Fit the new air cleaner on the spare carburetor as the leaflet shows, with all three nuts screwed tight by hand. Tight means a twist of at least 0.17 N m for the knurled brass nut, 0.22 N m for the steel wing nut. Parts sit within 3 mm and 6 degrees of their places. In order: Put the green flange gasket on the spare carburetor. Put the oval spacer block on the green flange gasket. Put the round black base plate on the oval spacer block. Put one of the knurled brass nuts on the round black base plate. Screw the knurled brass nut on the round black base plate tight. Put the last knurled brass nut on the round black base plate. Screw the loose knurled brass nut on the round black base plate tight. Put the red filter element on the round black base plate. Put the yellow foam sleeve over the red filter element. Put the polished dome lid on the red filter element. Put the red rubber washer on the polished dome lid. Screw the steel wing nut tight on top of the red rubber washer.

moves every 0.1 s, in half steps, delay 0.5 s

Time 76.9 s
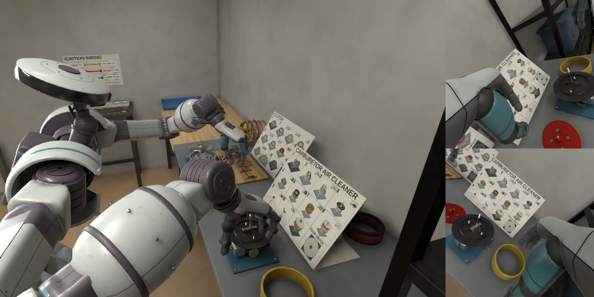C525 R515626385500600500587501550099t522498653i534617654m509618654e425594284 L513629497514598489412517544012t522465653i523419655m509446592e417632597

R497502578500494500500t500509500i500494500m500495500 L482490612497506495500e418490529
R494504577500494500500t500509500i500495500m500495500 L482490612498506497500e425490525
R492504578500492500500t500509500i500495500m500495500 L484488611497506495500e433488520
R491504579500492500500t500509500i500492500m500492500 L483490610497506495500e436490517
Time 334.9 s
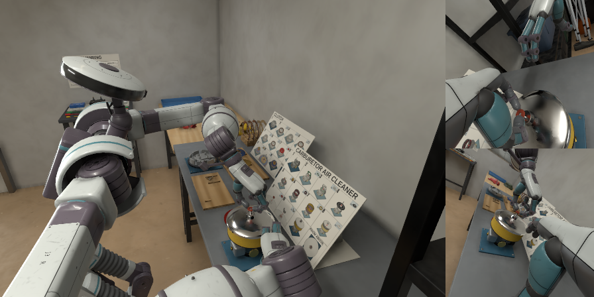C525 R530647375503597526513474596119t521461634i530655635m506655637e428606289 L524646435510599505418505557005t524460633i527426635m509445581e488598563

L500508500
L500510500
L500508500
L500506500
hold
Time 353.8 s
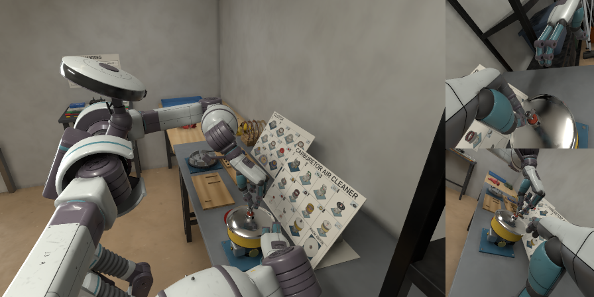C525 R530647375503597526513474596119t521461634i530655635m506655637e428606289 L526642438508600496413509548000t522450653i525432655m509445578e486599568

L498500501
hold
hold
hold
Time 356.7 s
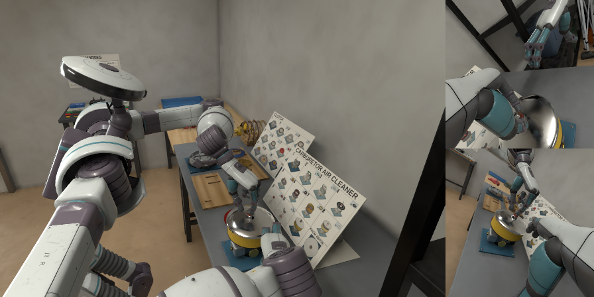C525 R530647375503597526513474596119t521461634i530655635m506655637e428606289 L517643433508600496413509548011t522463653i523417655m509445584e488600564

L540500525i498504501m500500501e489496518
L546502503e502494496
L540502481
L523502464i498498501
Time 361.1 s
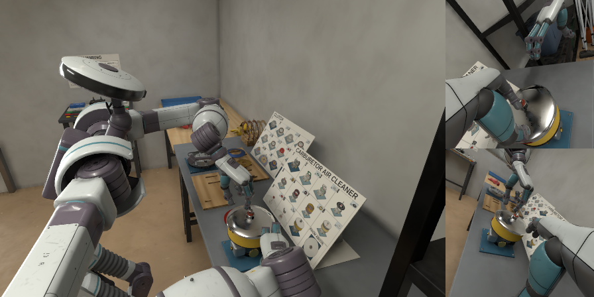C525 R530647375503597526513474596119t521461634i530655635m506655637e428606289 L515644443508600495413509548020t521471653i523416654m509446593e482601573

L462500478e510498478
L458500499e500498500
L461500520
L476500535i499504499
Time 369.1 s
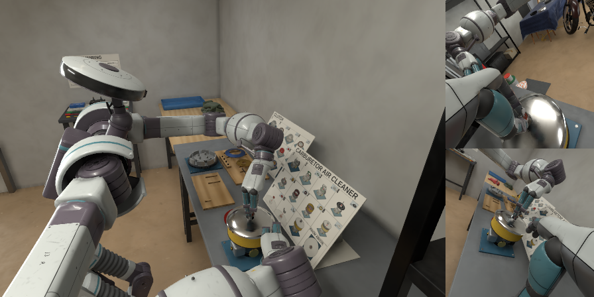C525 R530647375503597526513474596119t521461634i530655635m506655637e428606289 L523646434498600495531505595001t521458653i524427655m508446591e490614559

L502502499500532500500t500496499i501505499m500500496
L500500500502532499500m500499498
L500500500502532499500t499495499e513494467
L500502500503532501500i501507498
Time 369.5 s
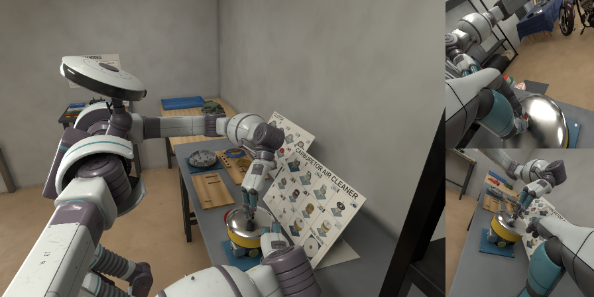C525 R530647375503597526513474596119t521461634i530655635m506655637e428606289 L523645434498600495540505592000t521458653i524428655m509446586e491615556

L501502502503534501500t499496499i501505499m500500501
L500502500500534500500t498497499m500500502
L500502500500532500500e511492468
L498502501502532499500t498498499i501504498m500500503
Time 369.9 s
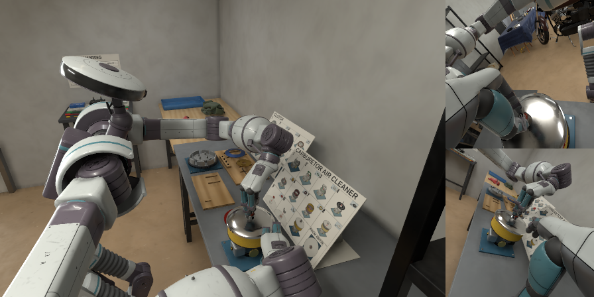C525 R530647375503597525513474596119t521461634i530655635m506655637e428606289 L524645434497600495560505579002t523458653i524427656m509445582e493616549

L500502500502530499500m500500503e511476471
L500502500503520501500t499498500i501504499m500500503
Lt498496499i501506499m500500502
Lt498492498i501511498m500501500
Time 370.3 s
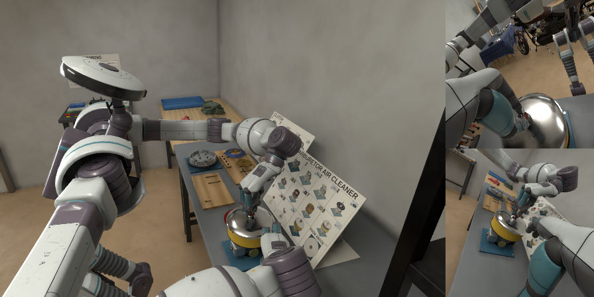C525 R530647375503597525513474596119t521461634i530655635m506655637e428606289 L523645434496600496578506562002t523458653i524426656m509445584e496616542

Lt498488496i502514495m500500497
Lt499491497i502511496m500500496
Lt499494498i502508497m500500496
Lt499495499i501507498
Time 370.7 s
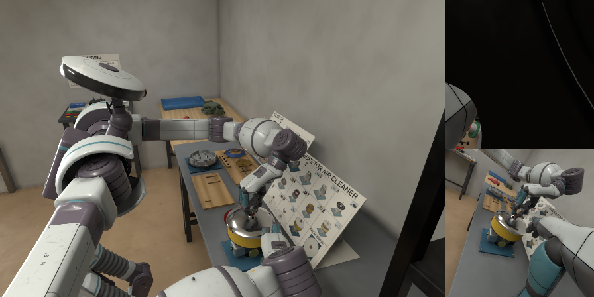C525 R530647375503597526513474596119t521461634i530655635m506655637e428606289 L523645434495600497586505550003t523459654i524426656m509445587e497613538

L501500502500496500500t500498499i501503499m500500499
L501500502500492500500t500501500i499500500m500500502
L499496503500488500500i500499500
L498490501500484500500t500501500
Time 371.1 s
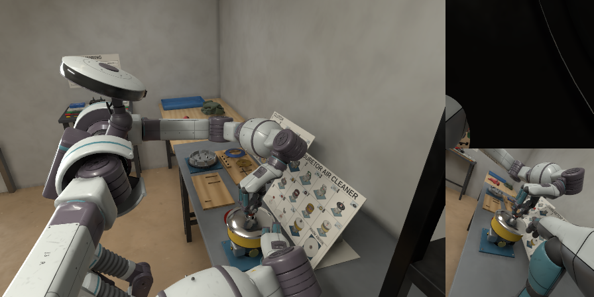C525 R530647375503597526513474596119t521461634i530655635m506655637e428606289 L523646434495600498586505550001t522458653i524427655m509445584e497613538

L500484500499478498500t500501500i500499500e495488524
L500480500499470498500i500500499e491486536
L498482501500454500500t500504500i499496500m500500502e485490550
L499484503498440501500t500501500i500499500m500500503e478492566
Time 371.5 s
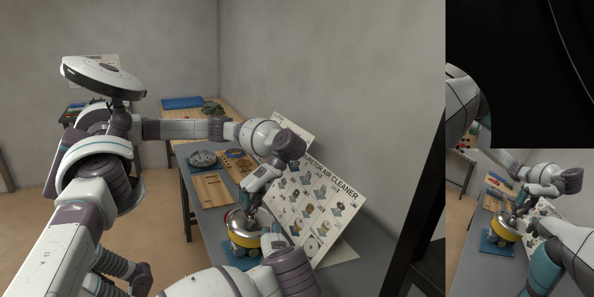C525 R530647375503597526513474596119t521461634i530655635m506655637e428606289 L523645434495600498583505555003t521459653i524425655m509446584e497613539

L499486503498432501500t500504500i500496500e473488573
L498486501497428499500t500501500i500499500m500500503e470480573
L497490499497428499500t500504500i499496500m500500503e470472568
L500492500497428499500t500501500i499499500e470460564
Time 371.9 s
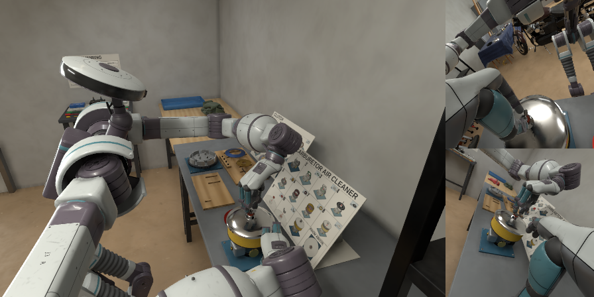C525 R530647375503597526513474596119t521461634i530655635m506655637e428606289 L523642434497600497568504573005t521461653i524424655m509446585e495610547

L500496500497428499500t500503500i499496500m500500503e473452553
L497496499497428499500t500499500i500499500
L497498499496430498500t500502500i500497500m500500502
L498498501498430497500t501500500i500501500e486468520
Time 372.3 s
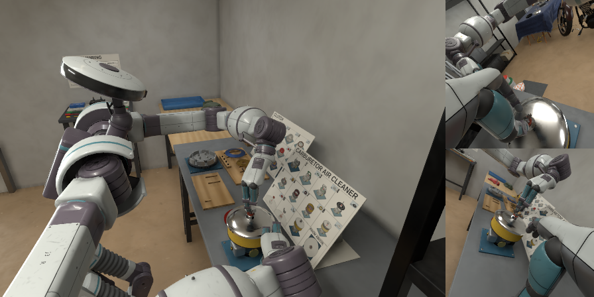C525 R530647375503597526513474596119t521461634i530655635m506655637e428606289 L524639435499600496522504597010t521463653i523421655m509446589e489605561

L497500499499430498500t500503500i500498500e498492504
L500502500499428498500t500501500i500500499
L502502499499428498500t500502500i500498500
L501498497499428498500t500501500i500499500
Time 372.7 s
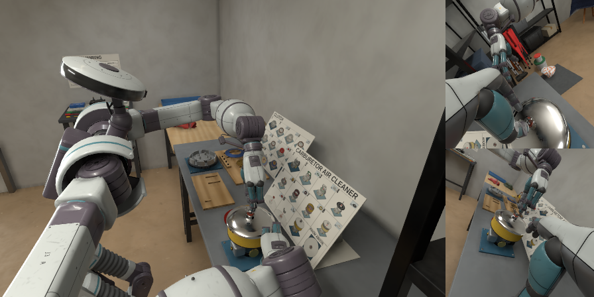C525 R530647375503597526513474596119t521461634i530655635m506655637e428606289 L524638435501600496470504595012t521465653i523418655m509446592e484593570

L499500498502428499500i499498500
L499498498502428499500i500499500e527464438
L499500498502428499500t500501500i500499500
L499500498503428498500
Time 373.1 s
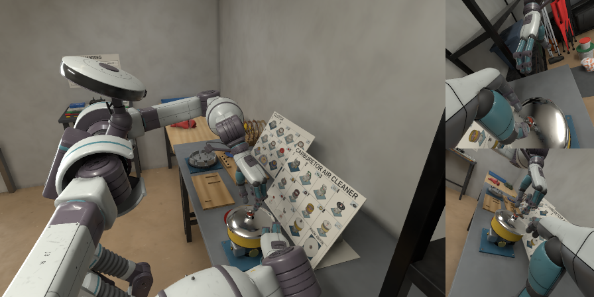C525 R530647375503597526513474596119t521461634i530655635m506655637e428606289 L524638435503600496426505567015t521467653i523418654m509446593e485590568

L499502498503432498500t500502500i499499500
L499502498503438498500t500501500e522468422
Re502500499 L499502498504448500500e511446431
L499500498504460500500i500499500e503432445
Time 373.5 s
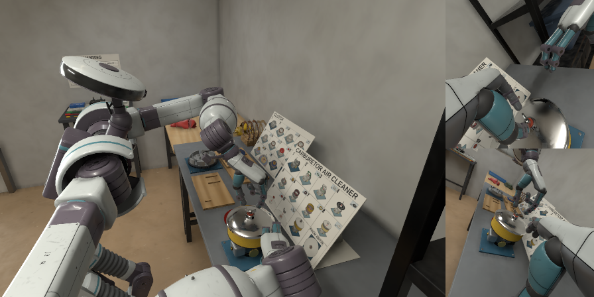C525 R530647375503597525513474596119t521461634i530655635m506655637e428606289 L523638435504600497402505519016t521468653i523416655m509446593e490585557

L500502500503476501500e498448464
L500498500502490499500
hold
hold
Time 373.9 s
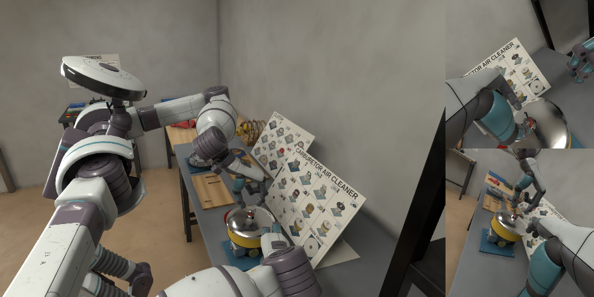C525 R530647375503597525513474596119t521461634i530655635m506655637e428606289 L523638435505600500404505474018t521469653i523415655m509446593e494578542

L502502499
L499512498
L499524498
L500530500
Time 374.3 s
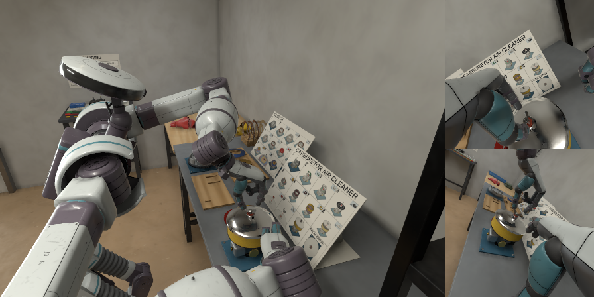C525 R530647375503597526513474596119t521461634i530655635m506655637e428606289 L523638435505600502407506464018t521469653i523415655m509446593e494571537

L501530502
L500518500
hold
hold
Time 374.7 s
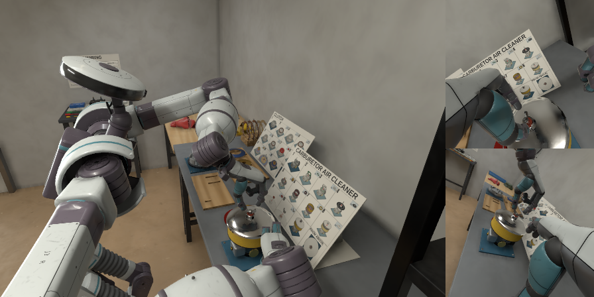C525 R530647375503597526513474596119t521461634i530655635m506655637e428606289 L523641435505600502407506464018t521469653i523415655m509446593e495573537

L500500500t500499500i500501500
Lt500495500i500505500
Lt500492500i501508500
Lt500489500i501511500
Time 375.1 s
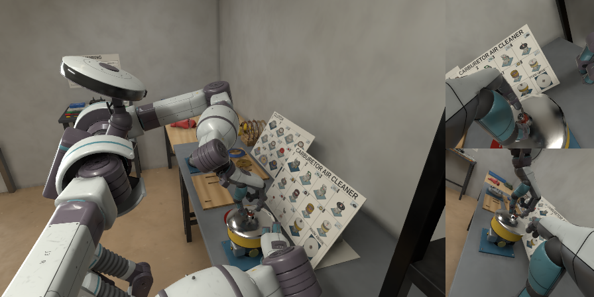C525 R530647375503597526513474596119t521461634i530655635m506655637e428606289 L523645435505600502407505464018t521469653i523415655m509446593e495575537

Lt500499500i500502500
Lt501496498i501505498m500500498
Lt501490496i502510496m500501496
Lt501488496i502512496
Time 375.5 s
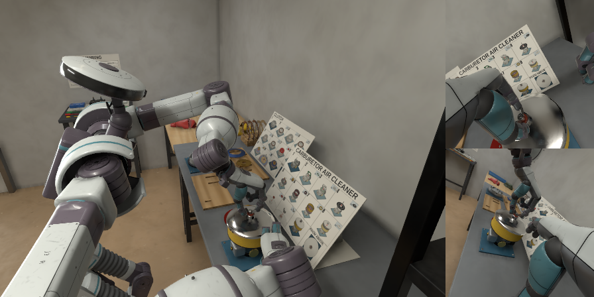C525 R530647375503597526513474596119t521461634i530655635m506655637e428606289 L523645435505600502407506464012t521465653i523419655m509446593e495575537

L500498500500504500500t500488497i502512496m500500496
L500498500500516500500i502511496m500500496
L500498500500530500500t500488496i502512496m500500496
L500498500500536500500t500487496i502513496m500500496e487494542
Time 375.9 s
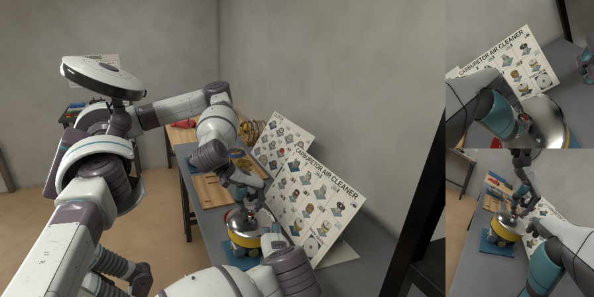C525 R530647375503597526513474596119t521461634i530655635m506655637e428606289 L523645435505600502407506464005t523460652i524424654m509446591e495575537

L500498500500538500500m500500496
L500498500498538501500m500500496
L500498500498538501500m500500497
L500498500497538499500
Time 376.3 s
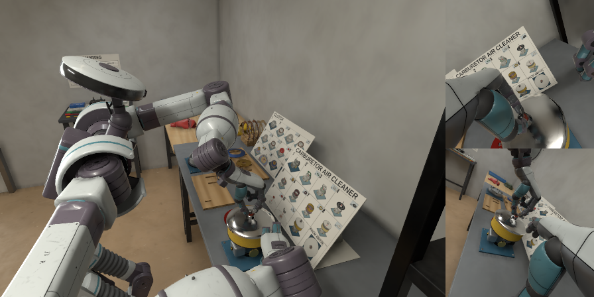C525 R530647375503597526513474596119t521461634i530655635m506655637e428606289 L523645435505600502404505474002t523458652i524426653m509446586e494576540

L500498500497536499500m500499498e483506547
L500498500498536501500
L501498497498538501500
L501498497498538501500
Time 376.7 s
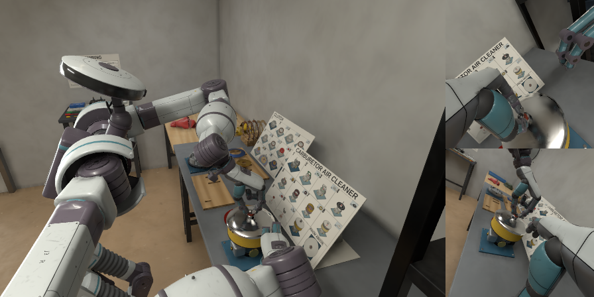C525 R530647375503597526513474596119t521461634i530655635m506655637e428605289 L523645435505600501400505502001t523458652i524426653m509446581e492576549

L500498500498538501500e484512537
L500498500499538498500
L499498498499536498500
L499498498498522501500t496487496i502513496m500499499
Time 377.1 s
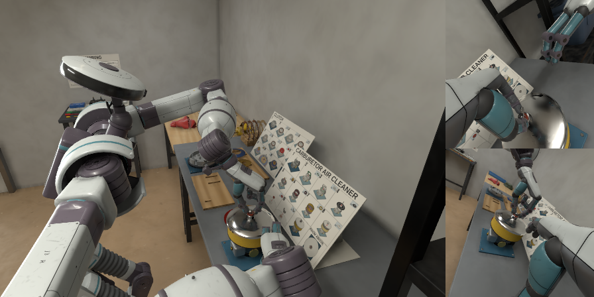C525 R530647375503597526513474596119t521461634i530655635m506655637e428606289 L523645435505600499404505529002t523458652i524426653m509445579e488578558

hold
hold
L499500498500518500500e494500510
L499500498500534500500
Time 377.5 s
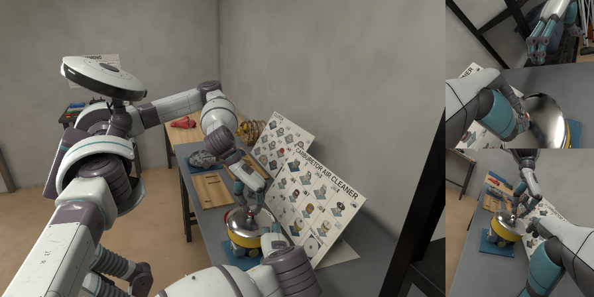C525 R530647375503597526513474596119t521461634i530655635m506655637e428606289 L524645435506600498416506554002t525458652i524426654m509445579e485580565

L499500498500538500500
L499500498498538501500e492506514
L498500497499538503500
L498500497501540502500t497486496i502515495
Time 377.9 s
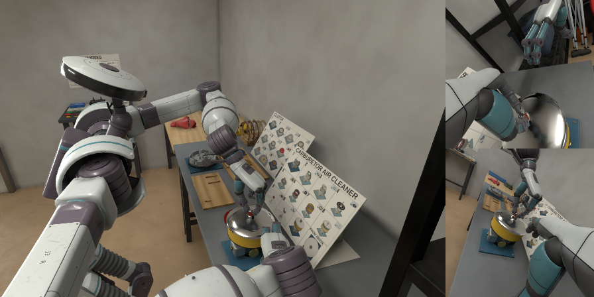C525 R530647375503597526513474596119t521461634i530655635m506655637e428606289 L524645435505600497420505560003t525458652i524426654m509444578e485581566

L496500498500540500500
L496500498498540501500e500522504
L496500498498540501500
L495502496499538503500
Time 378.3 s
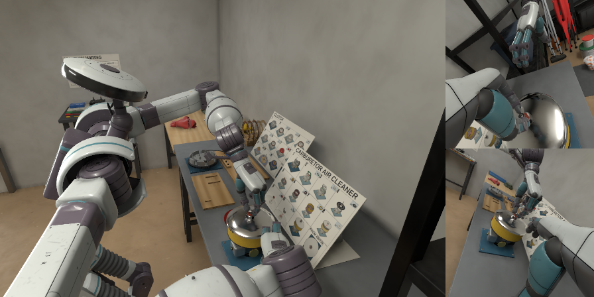C525 R530647375503597526513474596119t521461634i530655635m506655637e428606289 L524645435504600496439505579003t526458652i524425654m509444578e483582570

L494502497499524503500
hold
hold
L494500497501518502500
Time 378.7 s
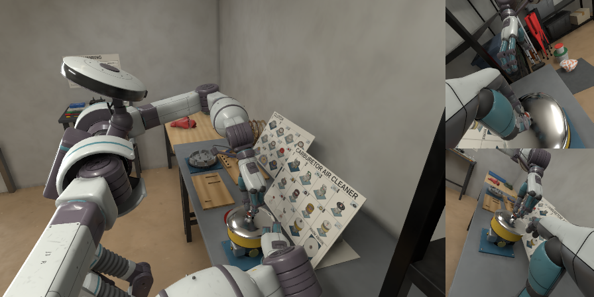C525 R530647375503597526513474596119t521461634i530655635m506655637e428605289 L524645435503600495463506593003t530458652i524425654m509444578e483586571

L494502497501534502500e511530487
L494502497500540500500
L492502498500542500500
L492502498501542502500
